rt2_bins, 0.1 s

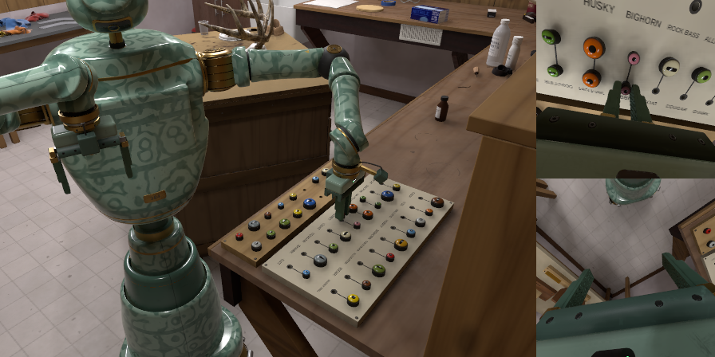R 324 -127 236, 0 0 -100, 0 100 0, 110. L 430 408 25, 0 -1 -100, 40 -91 1, 16. Base. Camera 1139 -138 699, -76 36 -54, 45 89 -3

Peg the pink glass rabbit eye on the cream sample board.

0 128 128 128 128 128 128 0 128 128 126 128 128 128 255 128 128 128
